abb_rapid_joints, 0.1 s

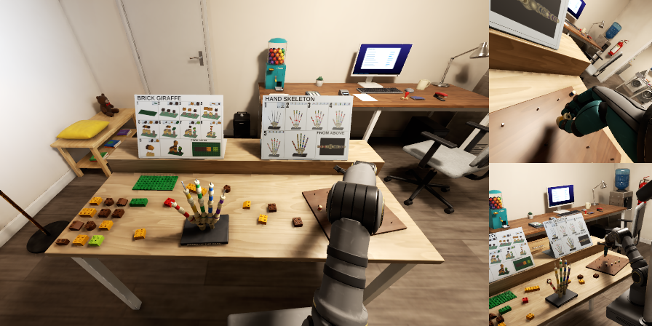R joints 19 42 -22 78 5 25 29, 549 -343 828, 13 6 -99, 48 -88 1, 5, tips 13 30 105, 20 48 105, 6 47 106. Torso joints 431. Base. Camera 26 151 1416, 78 -6 -62, -7 -100 0
MoveAbsJ [18.6,42.3,-22.2,78.0,5.3,25.4,29.3], vmax, fine, tool0;
g_MoveTo 5.0;
Set_thumb [12.7,29.7,104.5];
Set_index [20.1,47.9,105.1];
Set_middle [5.5,46.6,105.6];
Set_torso [430.8];
Set_base [0.0,0.0,0.0];

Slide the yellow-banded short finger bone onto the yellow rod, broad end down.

MoveAbsJ [8.0,31.8,-27.2,88.7,0.9,26.2,33.7], vmax, fine, tool0;
g_MoveTo 0.0;
Set_thumb [12.9,34.6,103.1];
Set_index [19.4,45.9,104.5];
Set_middle [5.4,44.6,104.7];
Set_base [0.1,0.2,0.0];
